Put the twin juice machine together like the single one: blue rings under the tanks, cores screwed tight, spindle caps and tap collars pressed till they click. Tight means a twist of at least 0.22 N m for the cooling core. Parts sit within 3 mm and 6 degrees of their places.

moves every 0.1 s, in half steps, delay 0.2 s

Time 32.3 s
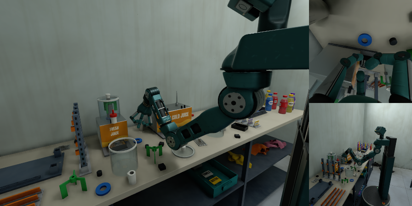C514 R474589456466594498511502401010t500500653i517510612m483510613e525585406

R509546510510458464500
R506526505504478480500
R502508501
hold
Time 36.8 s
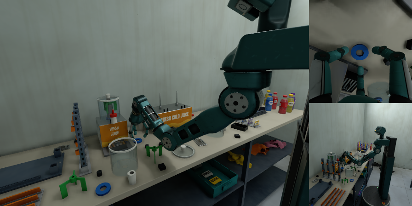C514 R471603455500600499547500412067t500457653i536521652m464521653e519583402

hold
R500500500
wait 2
R498510499502500499500
R495520497
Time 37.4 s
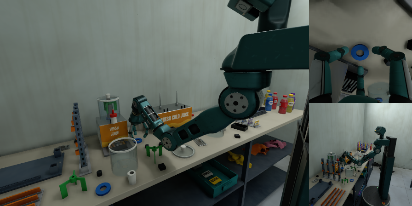C514 R471604455500600499547500412067t500457653i536521652m464521653e519583402

R497528497
R498528499
R500518500
R500506500
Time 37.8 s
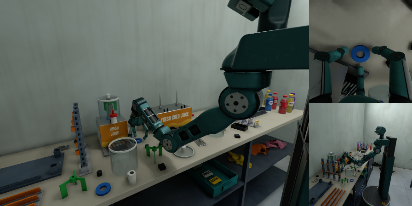C514 R470608454500600500547500412067t500457653i536521652m464521653e520585401

hold
Rt500504499i498499500m502499500
Rt500506499i496498500m504498500
Rt500505500
Rt500504500i496498500m504498500
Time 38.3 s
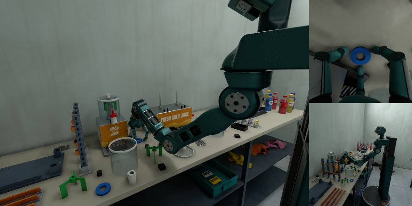C514 R470610454500600500547500412067t500458653i536521652m464521652e520586400

Rt500504500i496498500m504498500
Rt500505500i496498500m504498500
Rt500504500i496498500m504498500
Rt500504500i496498500m504498500
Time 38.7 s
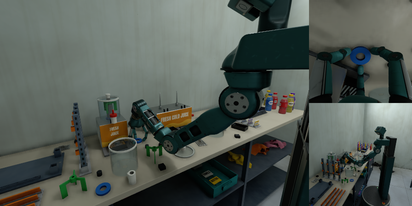C514 R470610454500600500547500412057t500464652i532519652m467519652e520586400

Rt500499500i501500500m504498500
Rt500501500i499500500m501500500
Rt500504499i495497499m504498499
Rt500507498i492495498m506496498
hold
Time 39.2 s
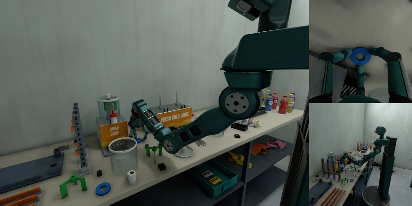C514 R470609454500600500547500412051t500468652i530517652m470517652e520586400

Rm507496498
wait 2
R507476504
R517450507500502500500
R534434517500506500500
R551428524500510500500
